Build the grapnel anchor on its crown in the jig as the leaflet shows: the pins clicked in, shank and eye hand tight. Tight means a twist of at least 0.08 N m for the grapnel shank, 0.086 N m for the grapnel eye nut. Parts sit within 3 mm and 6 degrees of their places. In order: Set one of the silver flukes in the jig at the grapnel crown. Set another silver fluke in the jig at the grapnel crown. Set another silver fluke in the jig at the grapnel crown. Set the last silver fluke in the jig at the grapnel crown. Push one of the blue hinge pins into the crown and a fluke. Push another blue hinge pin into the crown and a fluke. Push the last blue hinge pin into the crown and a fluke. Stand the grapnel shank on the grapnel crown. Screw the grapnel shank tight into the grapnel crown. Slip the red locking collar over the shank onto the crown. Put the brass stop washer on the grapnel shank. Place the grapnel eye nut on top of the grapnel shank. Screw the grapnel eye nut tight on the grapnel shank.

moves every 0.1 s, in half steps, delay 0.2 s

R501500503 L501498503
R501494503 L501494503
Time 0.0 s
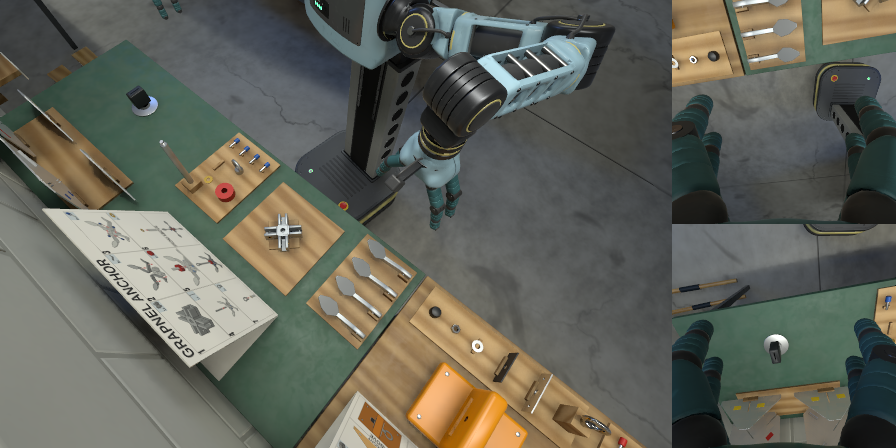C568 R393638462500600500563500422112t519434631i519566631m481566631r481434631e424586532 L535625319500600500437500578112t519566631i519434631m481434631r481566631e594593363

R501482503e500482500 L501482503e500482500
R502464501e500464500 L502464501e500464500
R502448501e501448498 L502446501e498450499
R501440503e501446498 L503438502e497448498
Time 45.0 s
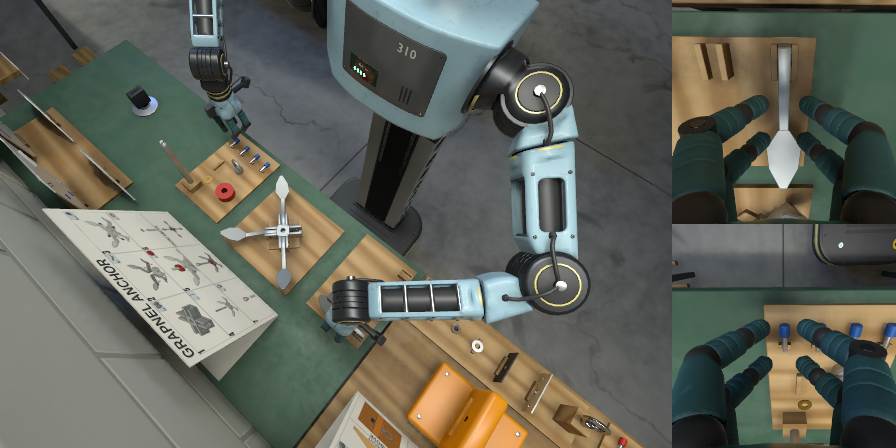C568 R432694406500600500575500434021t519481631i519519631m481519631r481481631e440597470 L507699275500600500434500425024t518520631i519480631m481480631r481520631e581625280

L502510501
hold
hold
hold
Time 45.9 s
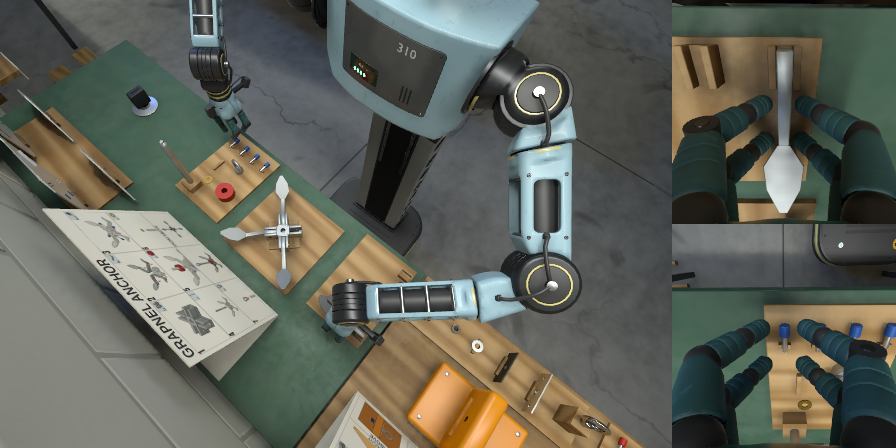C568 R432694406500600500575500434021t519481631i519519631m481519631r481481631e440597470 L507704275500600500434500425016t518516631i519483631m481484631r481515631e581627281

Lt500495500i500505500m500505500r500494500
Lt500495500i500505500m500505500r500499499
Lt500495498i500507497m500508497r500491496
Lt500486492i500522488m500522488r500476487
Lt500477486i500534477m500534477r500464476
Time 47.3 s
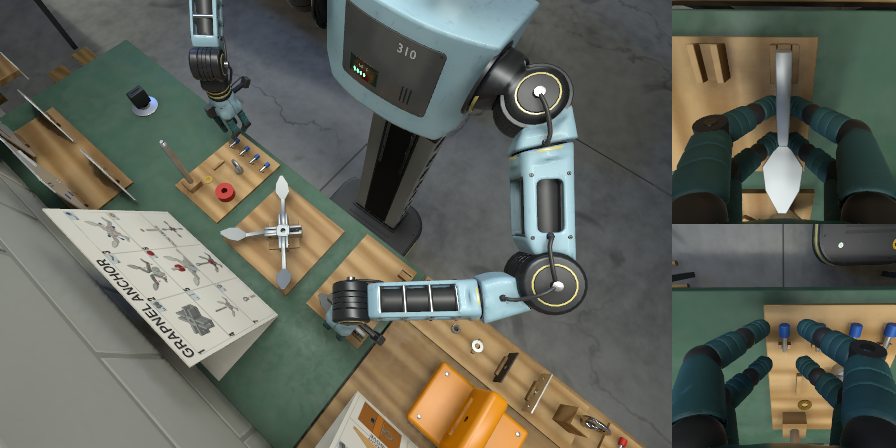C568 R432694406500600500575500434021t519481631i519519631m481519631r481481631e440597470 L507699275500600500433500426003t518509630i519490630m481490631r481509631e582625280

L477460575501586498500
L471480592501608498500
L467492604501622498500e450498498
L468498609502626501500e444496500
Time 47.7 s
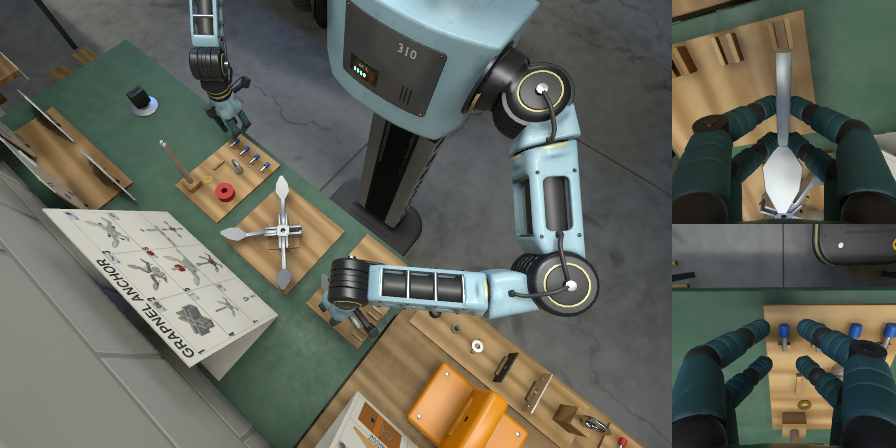C568 R432694406500600500575500434021t519481631i519519631m481519631r481481631e440597470 L505687282500600499414500448003t518509630i519490630m481490631r481509631e581621279

L468498609502626501500e440500504
L470500607502626501500
L470498607500626500500
L468500609500626500500
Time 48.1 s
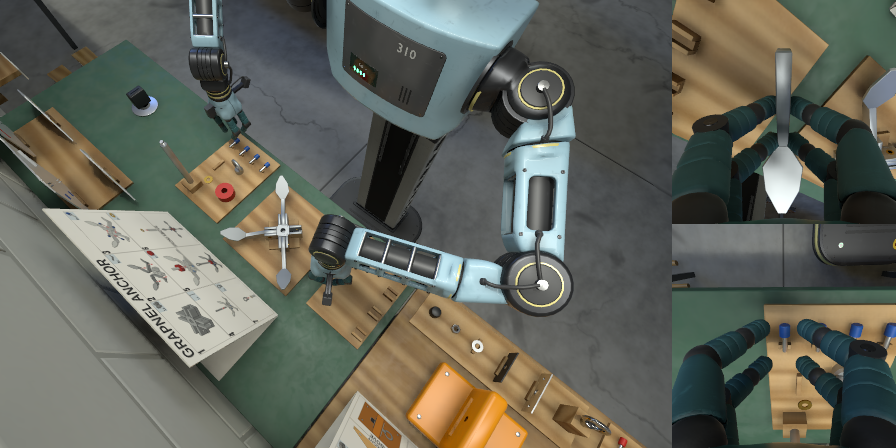C568 R432694406500600500575500434021t519481631i519519631m481519631r481481631e440597470 L499686301500600500403500523003t518509630i519490630m481490631r481509631e571621279

L469502605500624500500
L470508598502616501500
L477518579502594501500
L485530556502566501500
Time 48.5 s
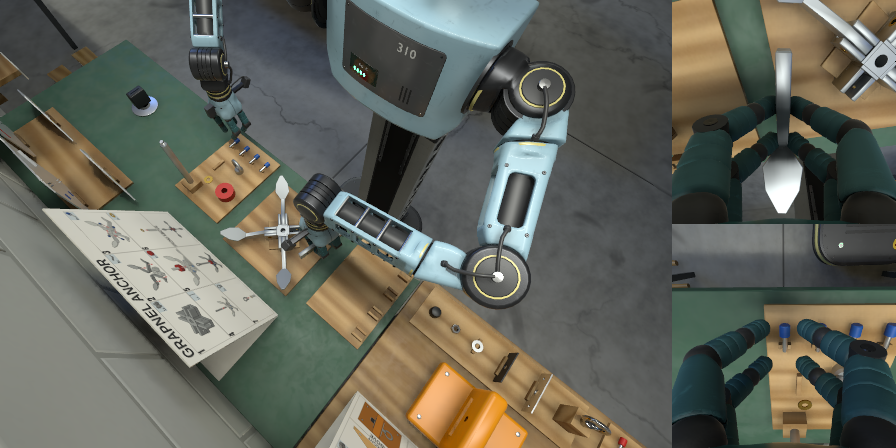C568 R432694406500600500575500434021t519481631i519519631m481519631r481481631e440597470 L493687320500600499447501585003t518509630i519490630m481490631r481509631e558622281

L494544529502536501500
L500548512
L502534501
L504514500500500500500
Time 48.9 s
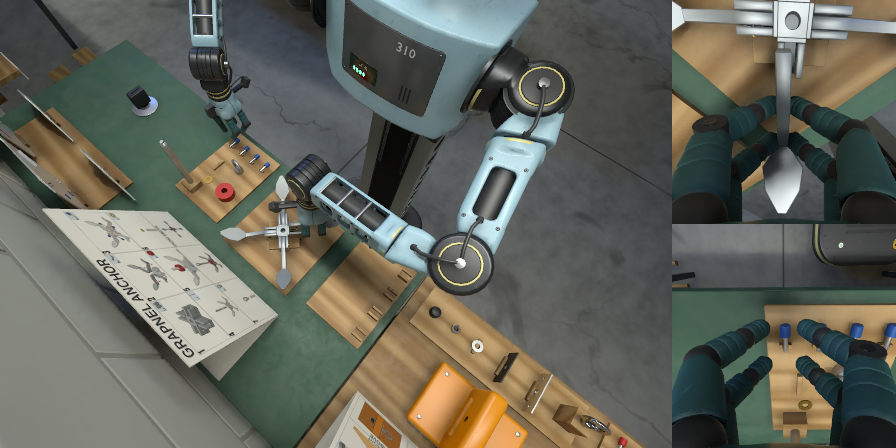C568 R432694407500600500575500434021t519481631i519519631m481519631r481481631e440597470 L489692332500600500492500600003t518509630i519490630m481490631r481509631e549624286

hold
L502498501
hold
hold
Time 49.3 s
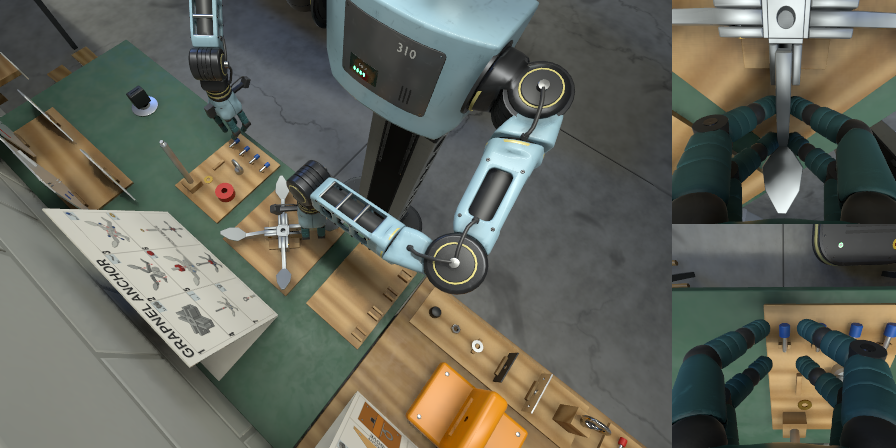C568 R432694406500600500575500434021t519481631i519519631m481519631r481481631e440597470 L489696332500600500494500600003t518509630i519490630m481490631r481509631e548626287

Lm500536473r500464473
L506502501
L505506503500498500500
L505510503
L503510502
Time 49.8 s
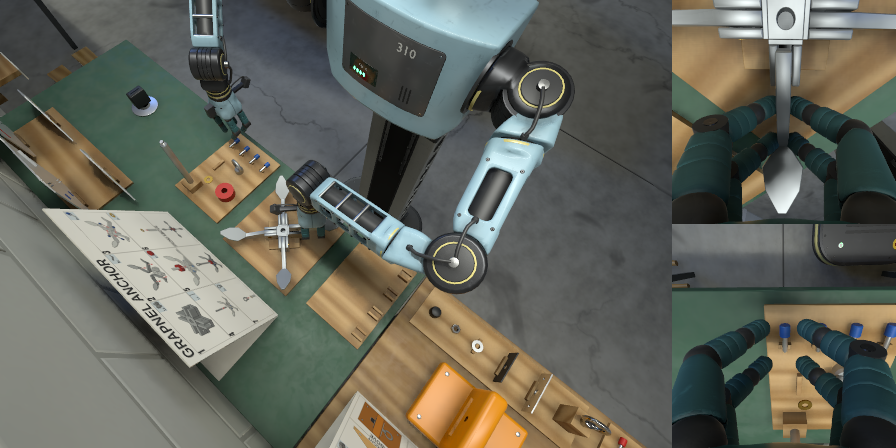C568 R432694406500600500575500434021t519481631i519519631m481519631r481481631e440597470 L489697332500600500493500600003t518509630i519490630m481490631r481509631e548626287

L504512500
L504512500
L503512499
L502510501
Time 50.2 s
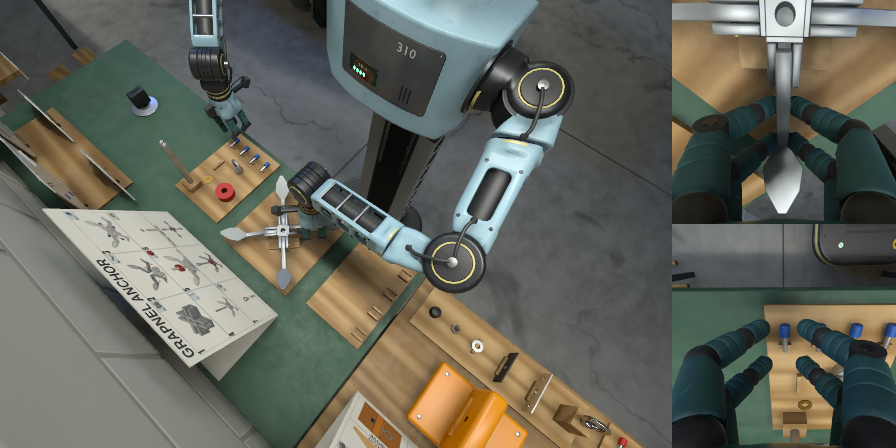C568 R432694406500600500575500434021t519481631i519519631m481519631r481481631e440597470 L489699332500600500493500600003t518509630i519490630m481490631r481509631e548627287

L502510501
L502512501
L503512499
L503510499
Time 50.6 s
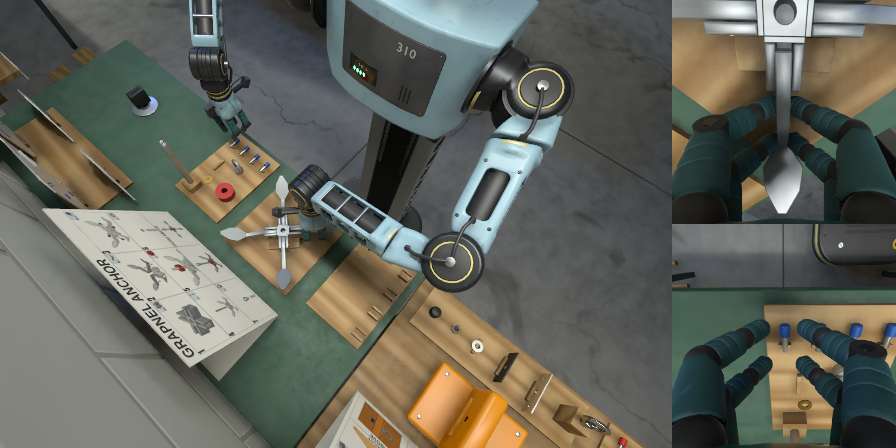C568 R432694406500600500575500434021t519481631i519519631m481519631r481481631e440597470 L489701332500600500493500600003t518509630i519490630m481490631r481509631e548628288

L500508500
L497504501
L496500500
hold
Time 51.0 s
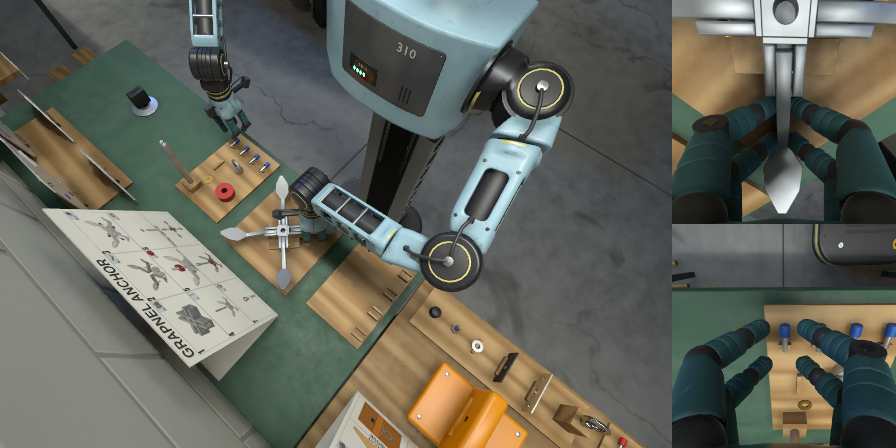C568 R432694406500600500575500434021t519481631i519519631m481519631r481481631e440597470 L489704332500600500493500600003t518509630i519490630m481490631r481509631e548629288

L500498500
hold
hold
R509516508 Lt500488494i500520489m500521489r500480489
R517534515 Lt500501500i500501500m500499500r500499500
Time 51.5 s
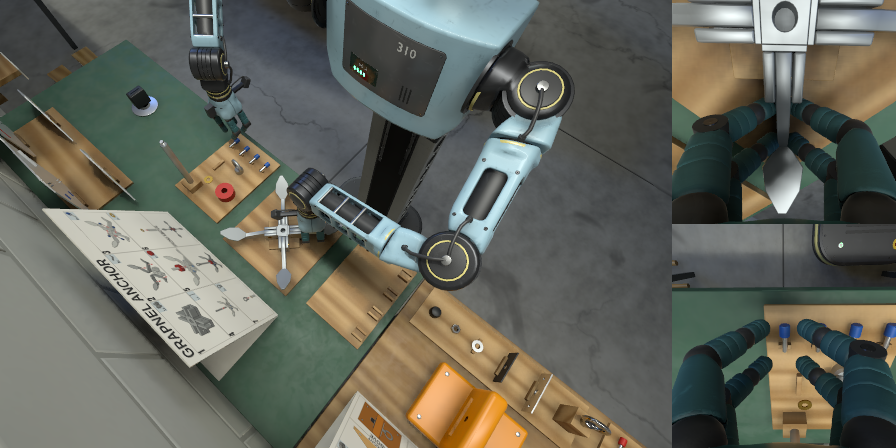C568 R432694406500600500575500434021t519481631i519519631m481519631r481481631e440597470 L488704332500600500493500600003t518509630i519490630m481490631r481509631e548629289

R518544517 L502496501t500502500i500498500m500498500r500502500
R514542515 L502492501t500504500i500496500m500496500r500504500
R509536508 L503474499t500510500i500490499m500490499r500512499
R507532504 L504450498502498501500t500512500i500488499m500488499r500513499
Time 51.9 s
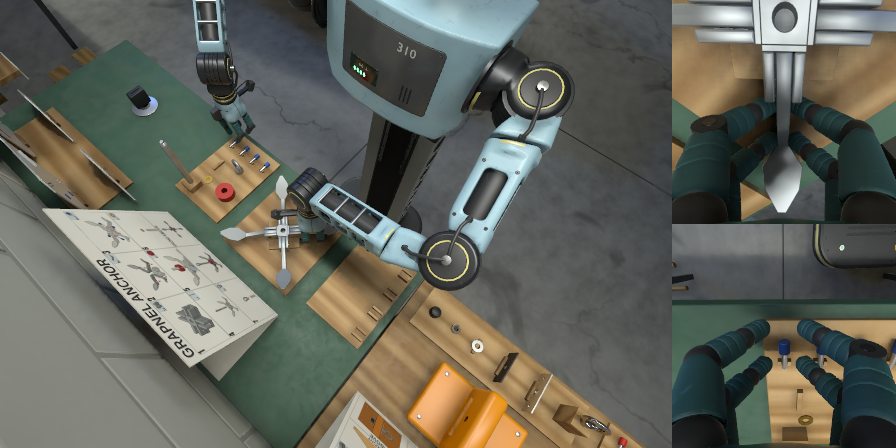C568 R434700409500600500575500434021t519481631i519519631m481519631r481481631e439598469 L488704332500600500493500600008t518512630i519487631m481487631r481511632e548629289

R504520500 L509420493501488503500t500508501i500492500m500492500r500509500
L516400484502474504500
L530402469508450507500
L541414454514426508500
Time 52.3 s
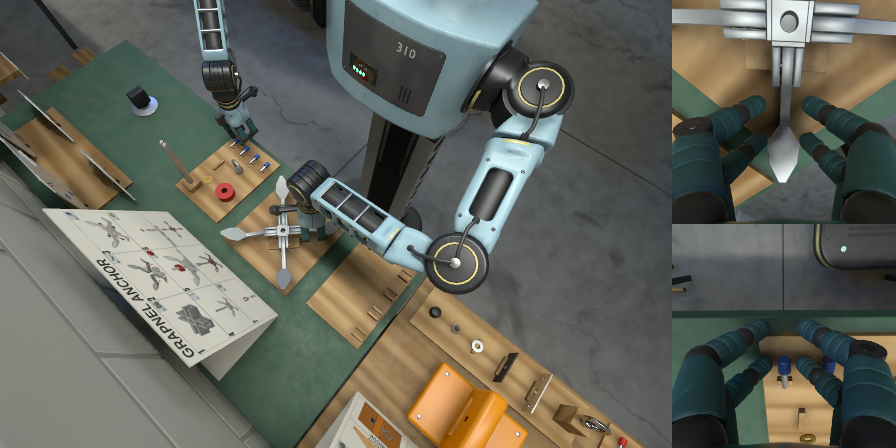C568 R435705409500600500575500434021t519481631i519519631m481518631r481481631e436600467 L489694332499600500488500599029t518523631i519477630m481477631r481523631e549626286

L554426439518404508500
L561434431523390509500
L566436427526384506500
Rr500501500 L567438426530382504500
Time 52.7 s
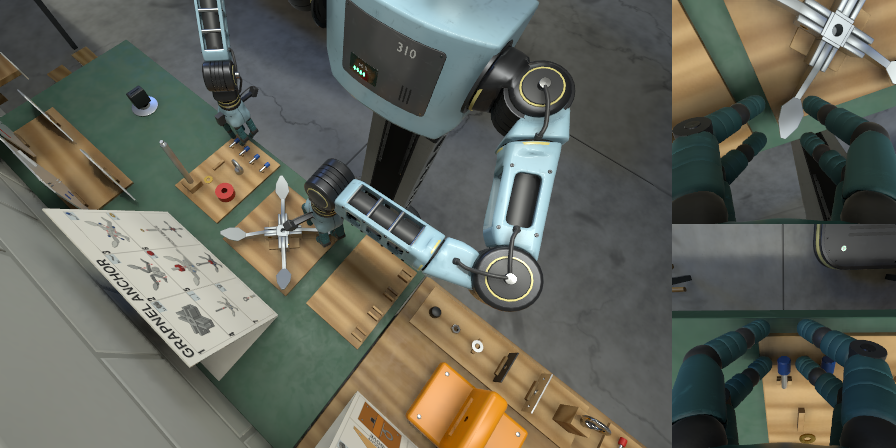C568 R435705409500600500575500434021t519481631i519519631m481518631r481481631e436600467 L496678323491599507445490583030t518523631i519477631m481476631r481523631e562620280

L567438426534382501500
L567440426538382499500
L567440426541384497500
L565440425545384494500
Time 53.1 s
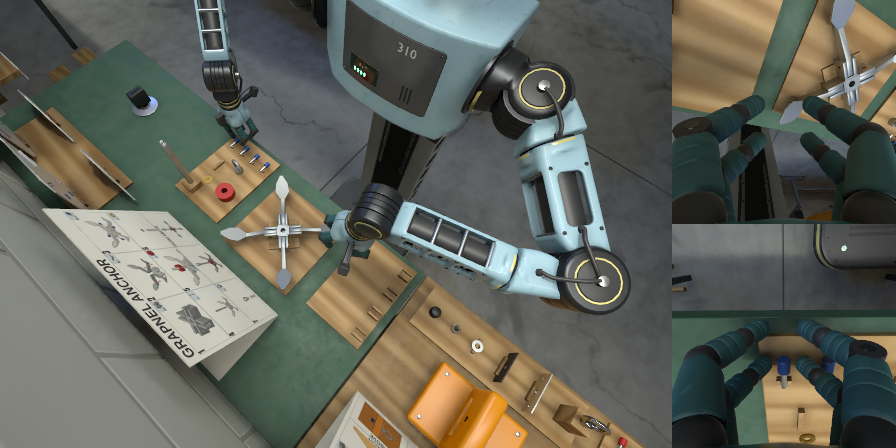C568 R435705409500600500575500434021t519481631i519519631m481518631r481481631e436600467 L507667310480597515405477523030t518523631i519477631m481476631r481523631e588616278

L565440425547386491500
L563440428547392491500
L552448440543410490500
L541462454535432492500
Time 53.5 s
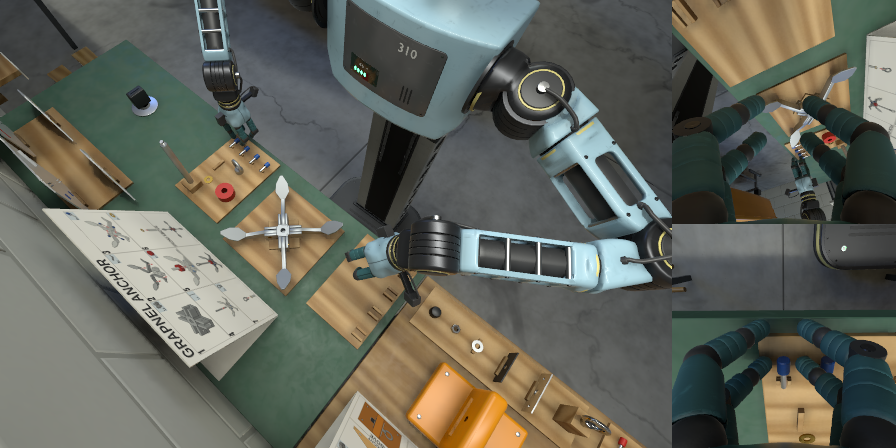C568 R435705409500600500575500434021t519481631i519519631m481518631r481481631e436600467 L518656297469592523415484450030t518523631i519477631m481476631r481523631e610608284

Rr500501500 L522478474521462496500
Rm500501500 L511490490510484499500
L503496499503496499500
hold
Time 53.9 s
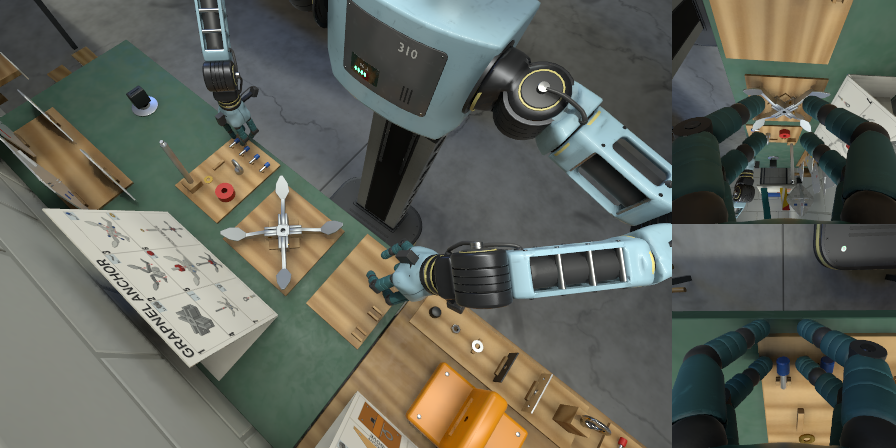C568 R435705409500600500575500434021t519481631i519519631m481518631r481482631e436600467 L525650290463589527440499420030t518523631i519477631m481476631r481523631e620602290

Rm500501501 L502500501
hold
L502500501
Rt500505500i500495500m500495500r500505500
Rm500495500
Rt500505500i500495500m500494500r500505500
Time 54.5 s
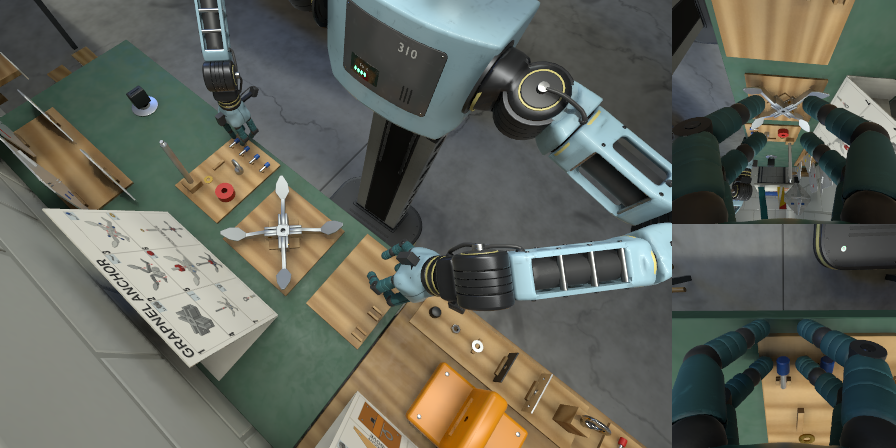C568 R435705409500600500575500434021t519481631i519519631m481518631r481482631e436600467 L525650289463589527441500420030t518523631i519477631m481476631r481523631e620602290

Rt500505500i500495500m500494500r500505500
Rt500505500i500495500m500494500r500505500
Rt500505500i500495500m500499500r500500499
Rt500505500i500495500r500499500
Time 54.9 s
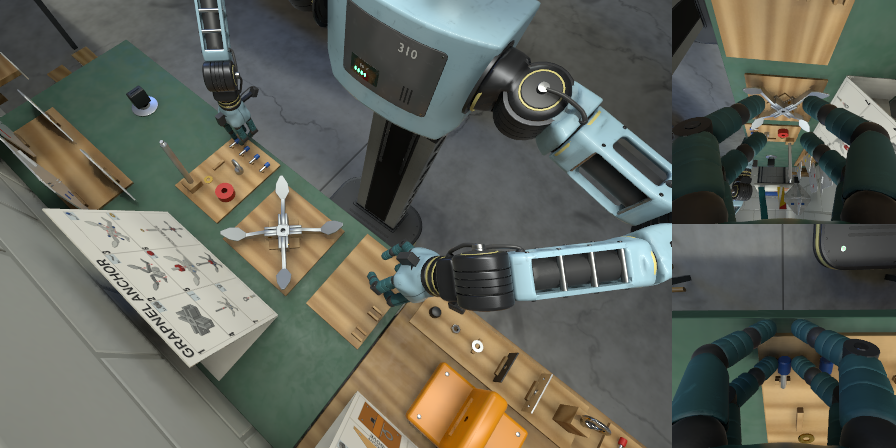C568 R435705409500600500575500434010t519487631i519513631m481514631r481487631e436600467 L525650289463589528441500420030t518523631i519477631m481476631r481523631e620602290

Rt500505500i500495500
Rt500501500i500499500m500497499r500502500
Rt500503498i500495497m500492497r500507497
Rt500506496i500490495m500487495r500512495
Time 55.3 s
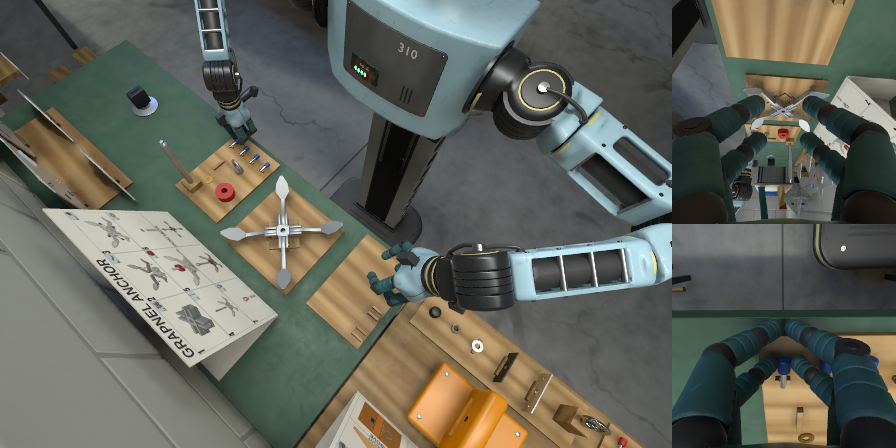C568 R435705409500600500575500434000t519493631i519508631m481514632r481486631e436600467 L525650289463589528441500420030t518523631i519477631m481476631r481523631e620602290

Rt500507496i500488494m500485494r500514494
hold
hold
R501490503
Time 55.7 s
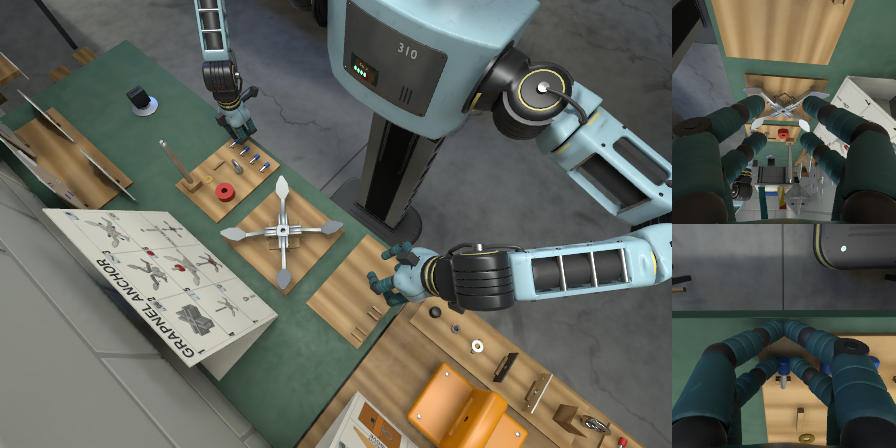C568 R435705409500600500575500434000t519495630i519506630m481512631r481488631e436600467 L525650289463589528441500420030t518523631i519477631m481476631r481523631e620602290

R499476502
R497458498
R496444491499500502500e522490522
R504430474500496504500
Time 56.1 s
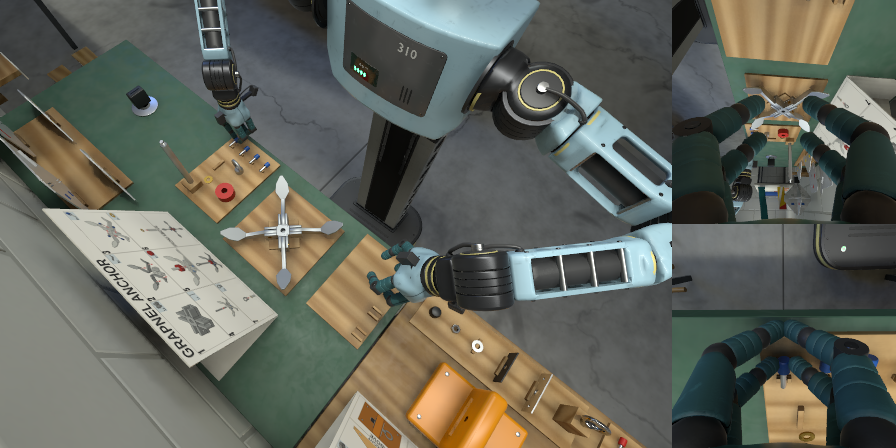C568 R435704409500600500575500434000t519495630i519506630m481511631r481488631e437599467 L525650289463589527441500420030t518523631i519477631m481476631r481523631e620602290

R515426451499488509500
R523444409500474516500
R531466368502462524500
R557484343503454530500
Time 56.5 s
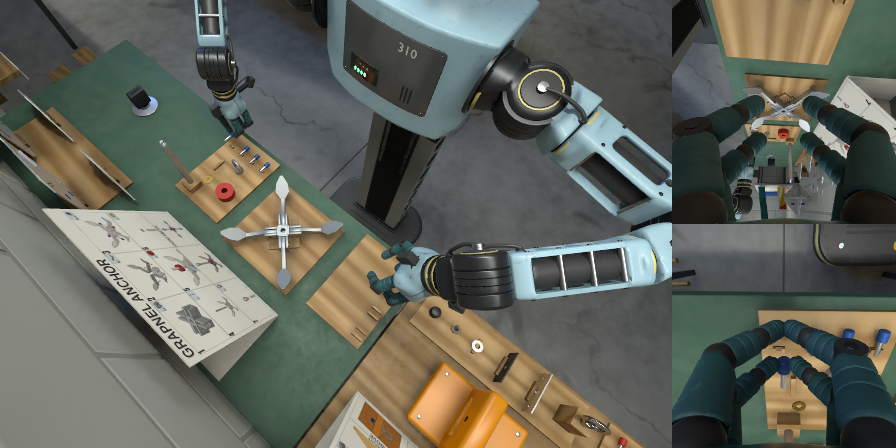C568 R435692405498600500577502436000t519495630i519506630m481511631r481488631e440597470 L525650290463589527441500420030t518523631i519477631m481476631r481523631e620602290

R589488341505454531500e403582294
R622488367505454531500e435582274
R639486401507454532500e477580266
R639486429509454533500e514574279
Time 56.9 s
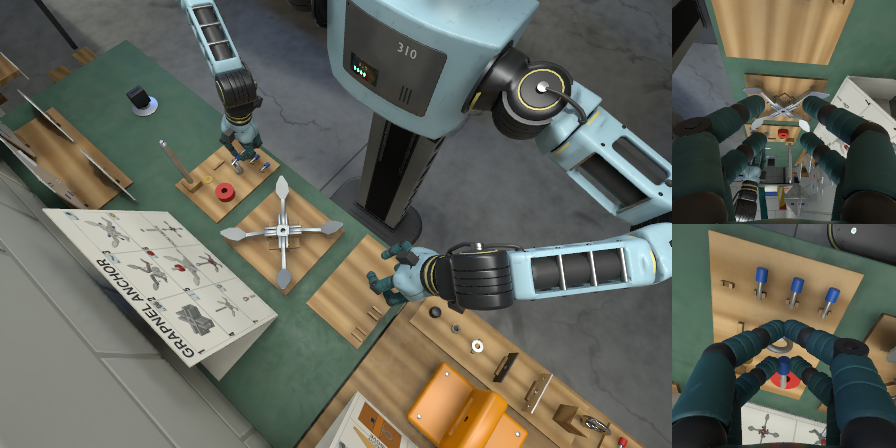C568 R444688380482598500589516457000t519495630i519506630m481511631r481488631e424609446 L524650289463589527441500420030t518523631i519477631m481476631r481523631e620602290

R627488442511456532500e547566293
R608494434513458529500e572550310
R592504422515462525500e584528329
R566526432512472519500e574506370
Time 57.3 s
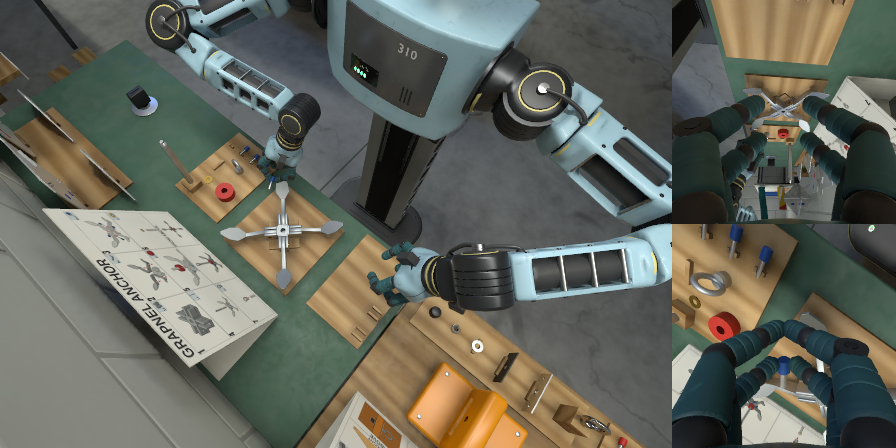C568 R467686364462593498592537484000t519495630i519506630m481511631r481488631e424622406 L525650289463589527441500420030t518523631i519477631m481476631r481523631e620601290

R539548453506482513500
R514566476
R498570487500496500500
R488562493
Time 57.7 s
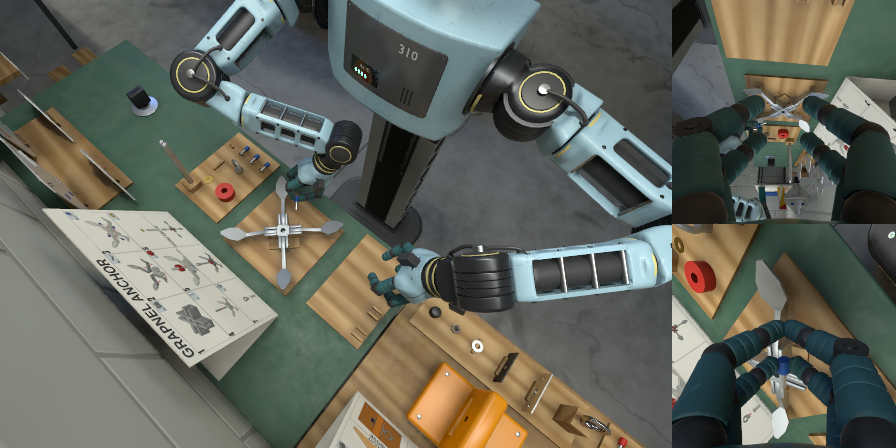C568 R480689352450587497587550504000t519495630i519506630m481511631r481488631e437626380 L525650289463589528441500420030t518523631i519477631m481476631r481523631e620602290

R485546494
R489526496
hold
R499502502
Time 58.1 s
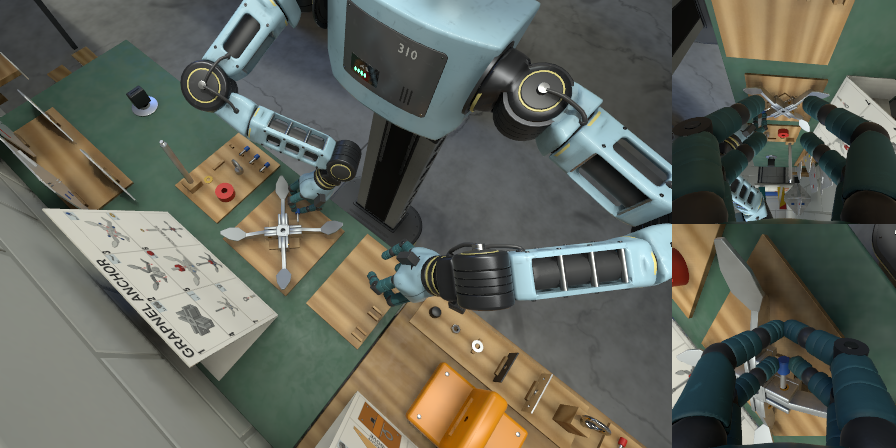C568 R479701350450586497586550506000t519495630i519506630m481511631r481488631e440630380 L525650289463589527441500420030t518523631i519477631m481476631r481523631e620602290

hold
hold
R499498502502496501500
R498498499504494500500
R499498497503494499500
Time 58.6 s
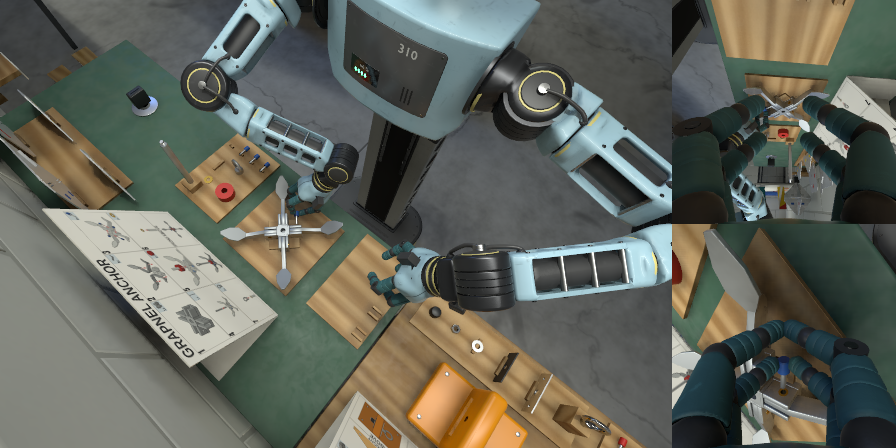C568 R478702349450587497586550506000t519495630i519506630m481511631r481488631e439630380 L525650289463589528441500420030t518523631i519477631m481476631r481523631e620602290

R500498496
R500498496
R500500496
R500500496
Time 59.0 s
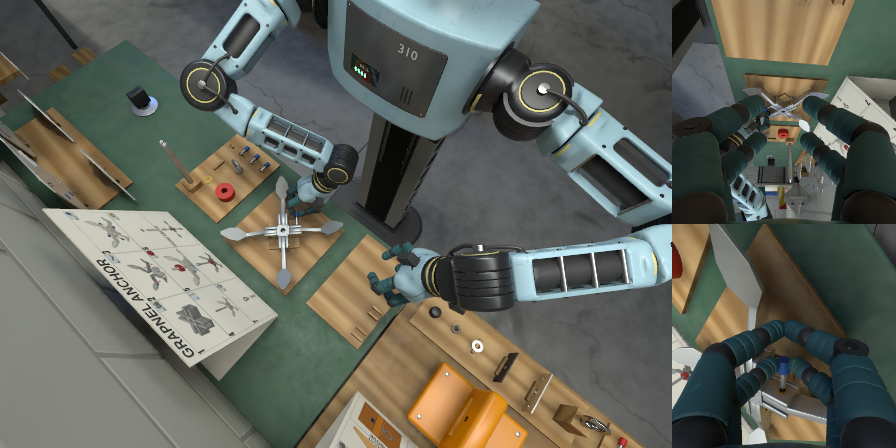C568 R478702348450587497586550510000t519495630i519506630m481511631r481488631e439629380 L525650289463589528441500420030t518523631i519477631m481476631r481523631e620602290

R500500496
hold
hold
hold
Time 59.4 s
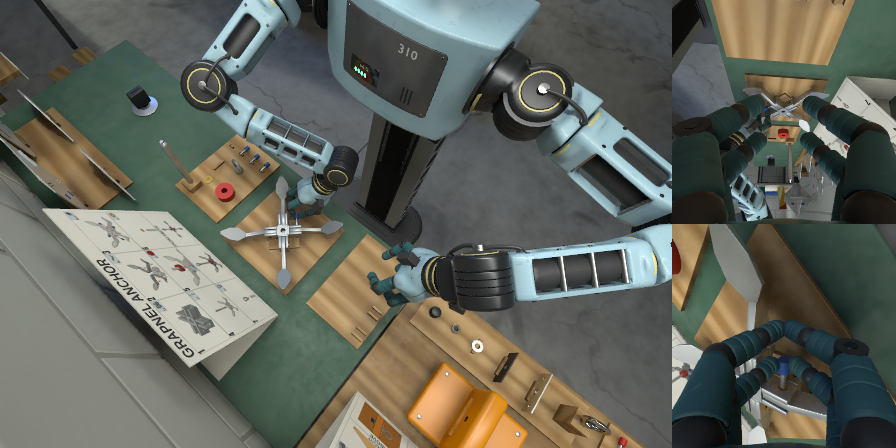C568 R478702347450587497586550510000t519495630i519506630m481511631r481488631e440629379 L525650289463589528441500420030t518523631i519477631m481476631r481523631e620602290

hold
R501500498
R501500494
R501498491
R501498491
hold
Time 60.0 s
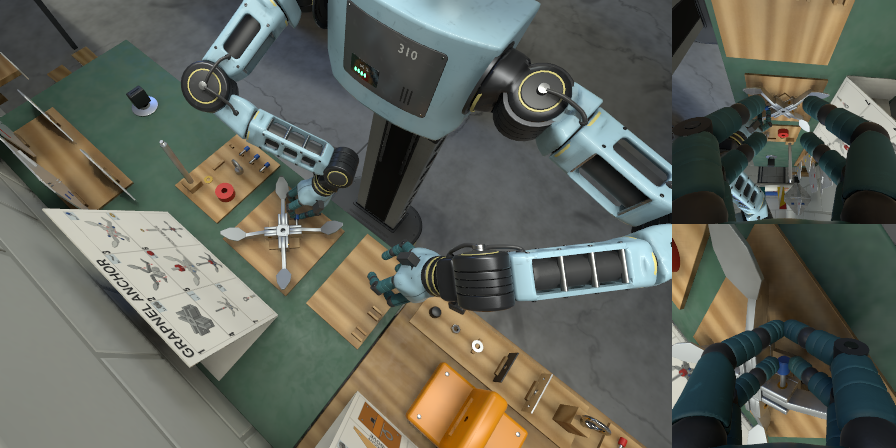C568 R478702346450587496586550510000t519495630i519506630m481511631r481488631e440629379 L525650289463589528441500420030t518523631i519477631m481476631r481523631e620602290

hold
R501500498
hold
hold
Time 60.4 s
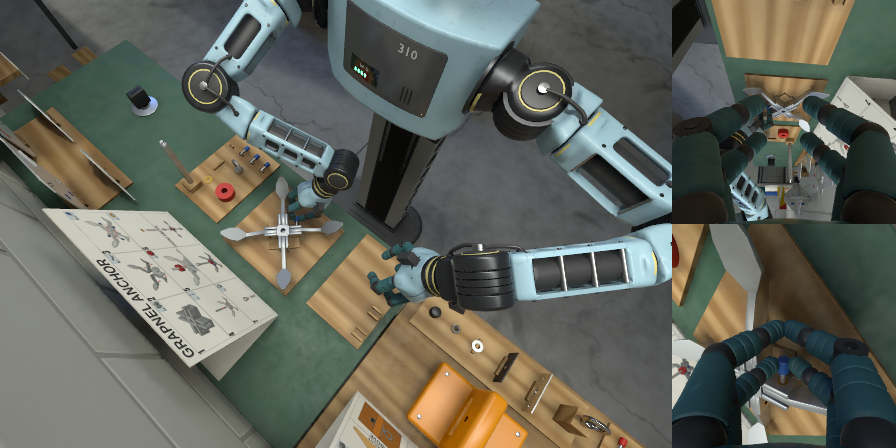C568 R478702345450587497586550509000t519495630i519506630m481511631r481488631e440629379 L525650289463589527441500420030t518523631i519477631m481476631r481523631e620602290

Rt500507497i500488494m500485494r500514494
Rt500514493i500478487m500475487r500524487
Rt500520488i500470479m500467478r500533479
R499500497t500520487i500470478m500467477r500533478
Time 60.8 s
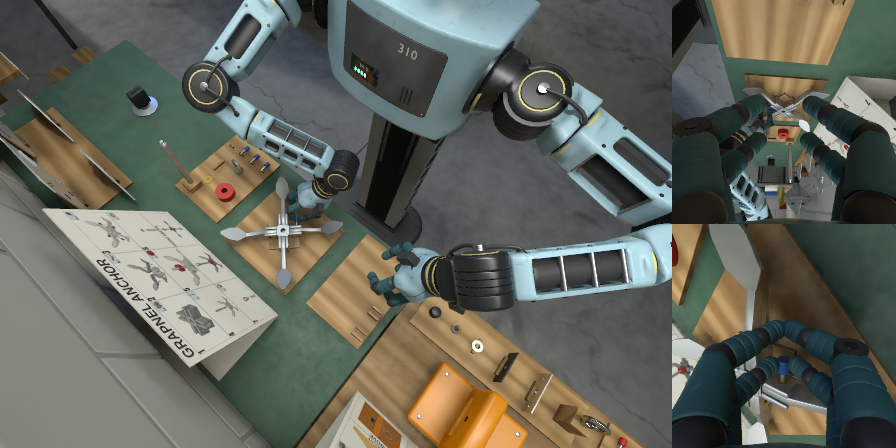C568 R478702345450587497586550509000t519495630i519506630m481511631r481488631e441629378 L525650289463589528441500420030t518523631i519477631m481476631r481523631e620602290

R500500493m500467478
R501500491t500519488
R501500491
R501500491
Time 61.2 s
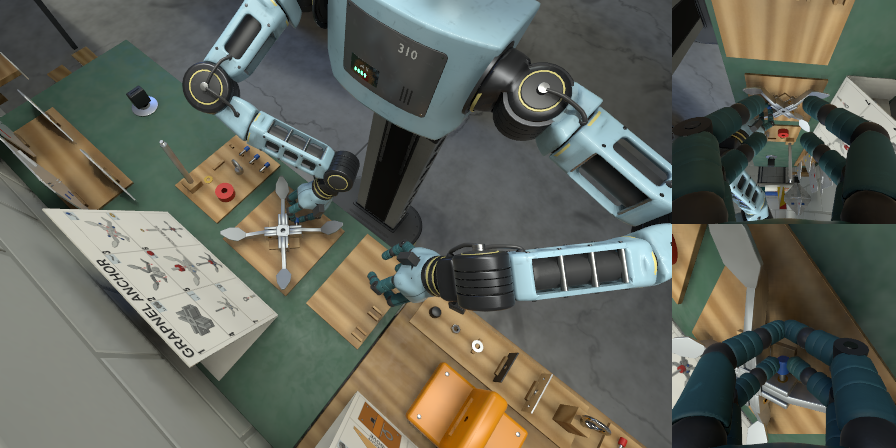C568 R478702344450587496586550510000t519496629i519505630m481510630r481489630e441629378 L525650289463589528441500420030t518523631i519477631m481476631r481523631e620602290

R500500488
R499500486
R500500484
hold
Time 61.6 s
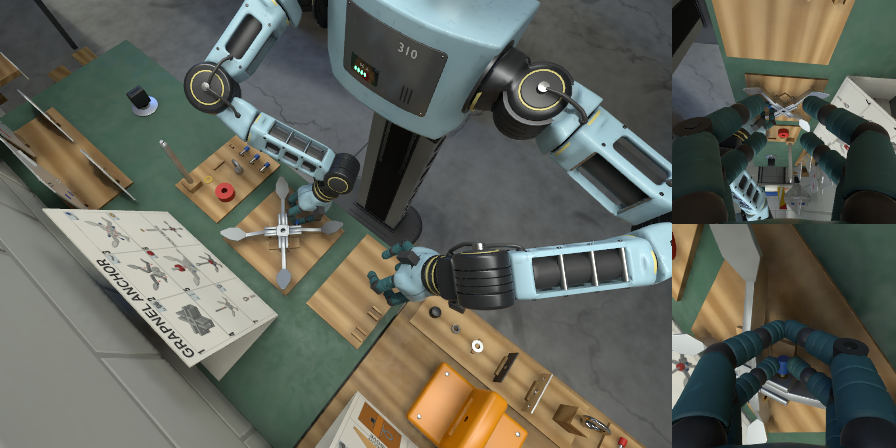C568 R478702343450587497586550510000t519496629i519505630m481510630r481489630e441629377 L525649290463589527441500420030t518523631i519477631m481476631r481523631e620602290

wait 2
Rt500517489i500472480m500469480r500531480
R499500497t500508495i500484490m500481489r500520489
R500500500t500493500i500503499m500499498r500502498
R501498503t500487502i500513502m500508501r500493501
R501496519t500488502i500513502m500509501r500493501
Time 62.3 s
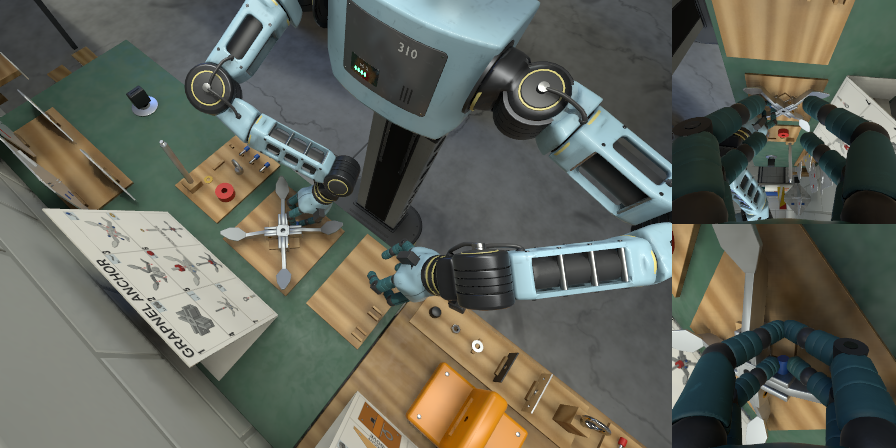C568 R478702341450587497586550510000t519495629i519505630m481510630r481488630e442629377 L525650290463589527441500420030t518523631i519477631m481476631r481523631e620602290

R503486534m500509501r500493501
R516454540498502499500m500504500r500497500
R525420536498506496500m500501500
R510404538493516489500m500499500e467470520
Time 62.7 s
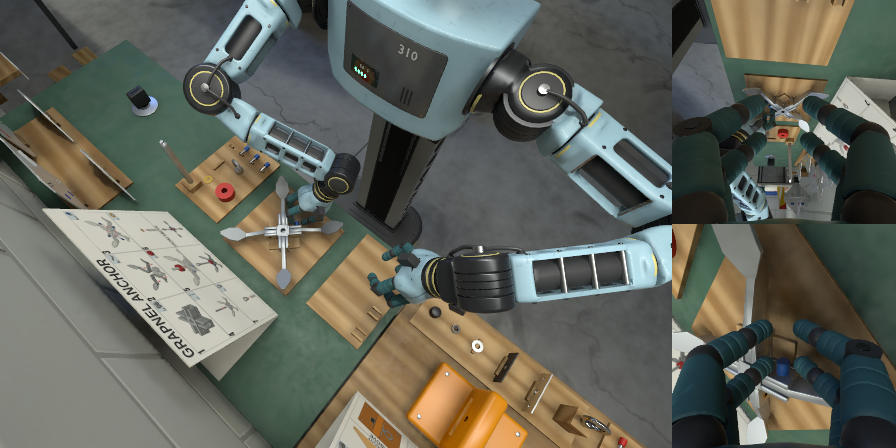C568 R479701343451587496586550510018t519483631i519516631m481518631r481482631e441629378 L525650289463589528441500420030t518523631i519477631m481476631r481523631e620602290

R477412551490528482500
R434442573486536476500
R402470591487538474500
R382488586487540474500
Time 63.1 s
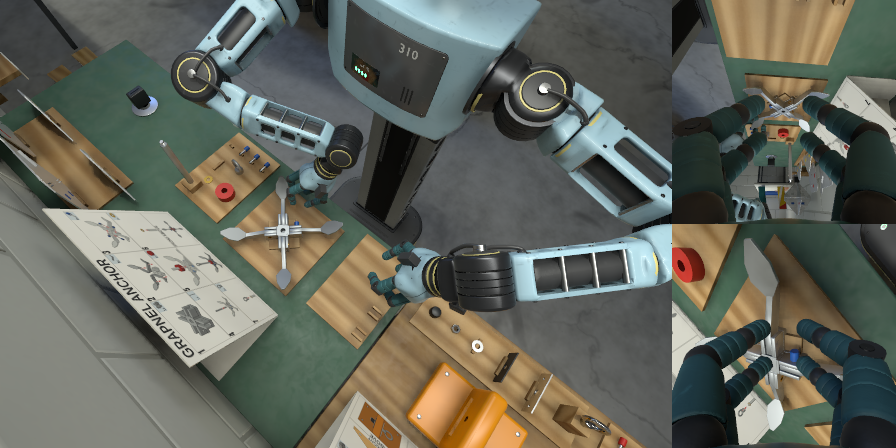C568 R480686350456590496590544500020t519482631i519518631m481519631r481481631e435625382 L525650289463588528441500420030t518523631i519477631m481476631r481523631e620601290

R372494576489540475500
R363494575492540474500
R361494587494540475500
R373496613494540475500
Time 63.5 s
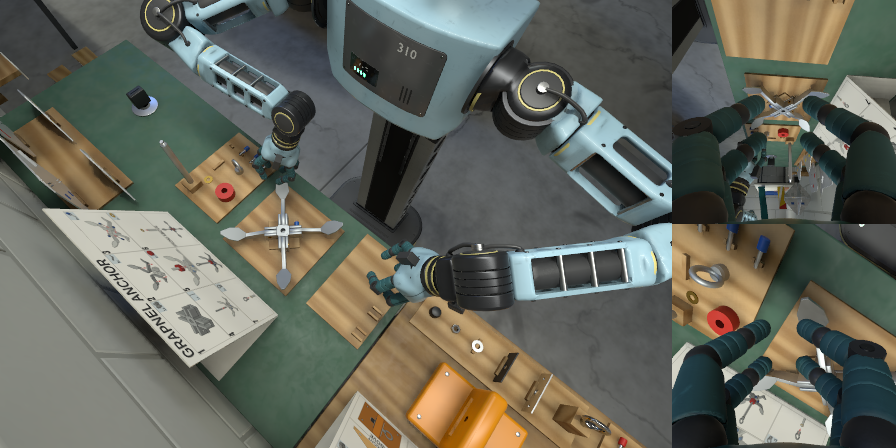C568 R461683365471596498593528475020t519482631i519518631m481519631r481481631e420617415 L525650290463589528441500420030t518523631i519477631m481476631r481523631e620601290

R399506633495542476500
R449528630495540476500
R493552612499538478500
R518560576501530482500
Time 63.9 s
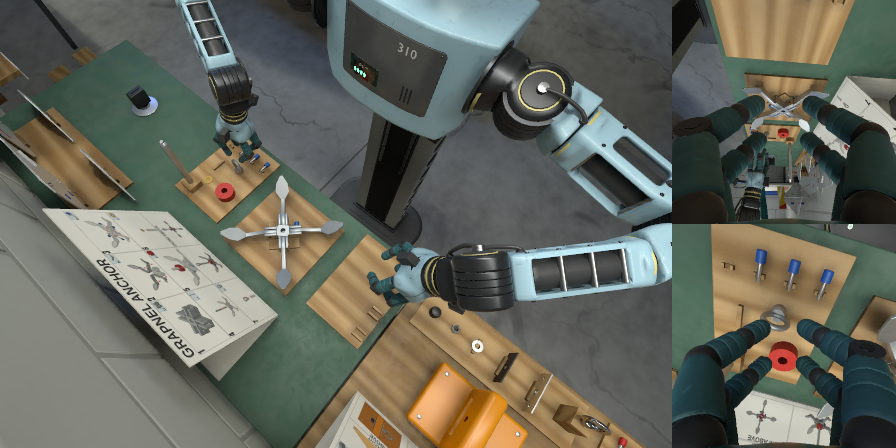C568 R439683383487599499587511452020t519482631i519518631m481519631r481481631e427604454 L525650289463589528441500420030t518523631i519477631m481476631r481523631e620601290

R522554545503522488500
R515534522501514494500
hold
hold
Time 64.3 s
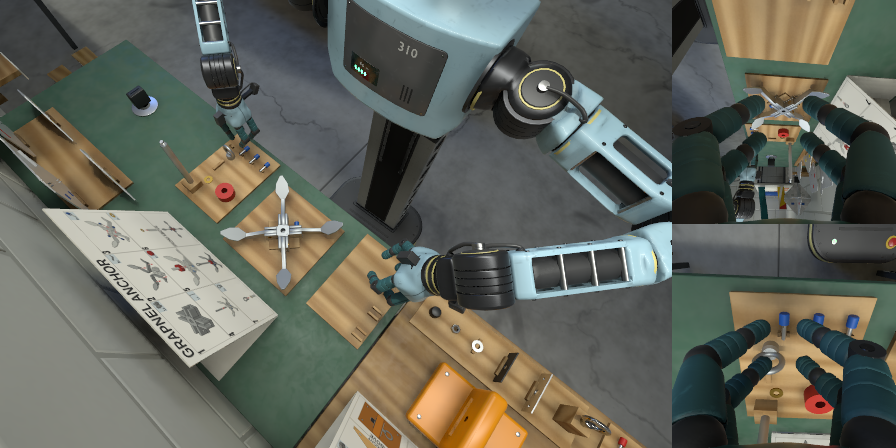C568 R439692398498600500577501436020t519482631i519518631m481519631r481481631e435600465 L525650289463589527441500420030t518523631i519477631m481476631r481523631e620601290

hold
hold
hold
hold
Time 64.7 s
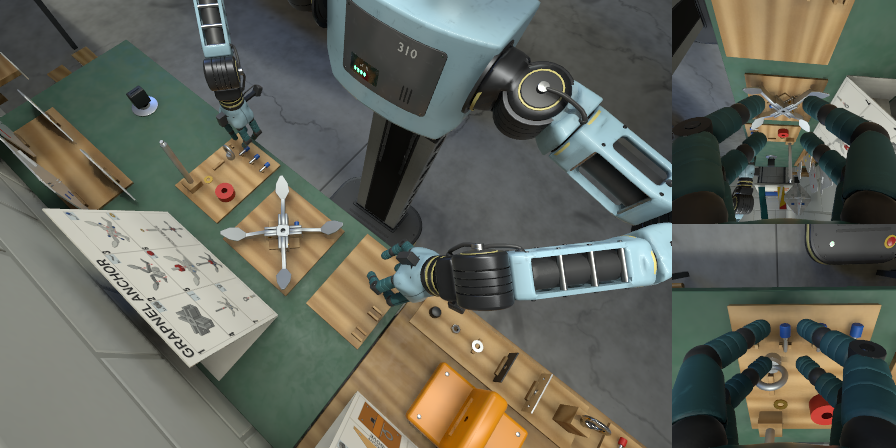C568 R440694400499600500575500434020t519482631i519518631m481519631r481481631e435600465 L525650290463589527441500420030t518523631i519477631m481476631r481523631e620601290

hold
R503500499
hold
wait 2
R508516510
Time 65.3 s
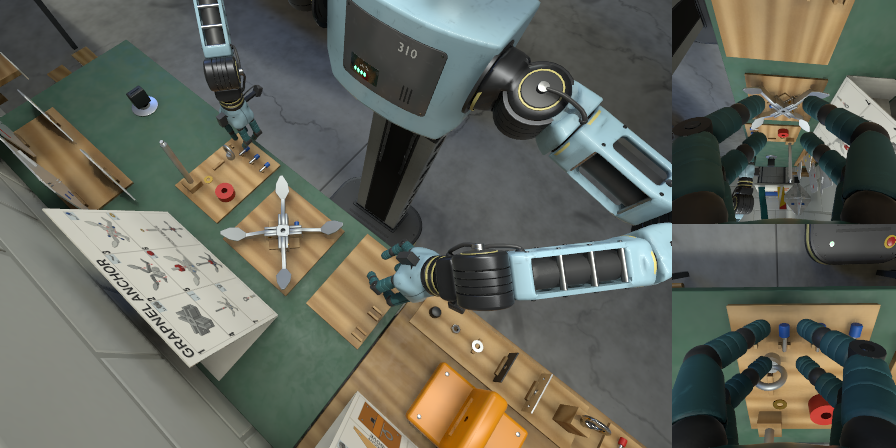C568 R440694399499600500575501434020t519482631i519518631m481519631r481481631e435600465 L525650289463589527441500420030t518523631i519477631m481476631r481523631e620601290

R514534515
R516544516
R512542514498502499500
R508538510
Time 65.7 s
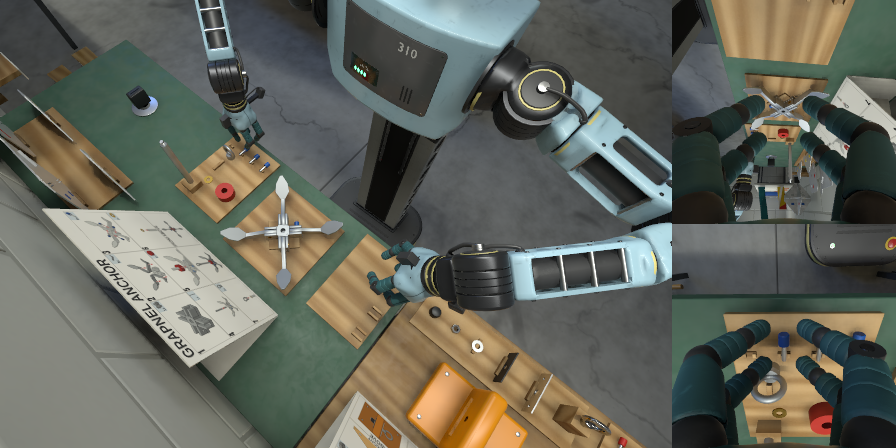C568 R441698401499600500575501434020t519482631i519518631m481519631r481481631e434601464 L525650289463589527441500420030t518523631i519477631m481476631r481523631e620601290

R506532506
R503520502
R502508501
hold
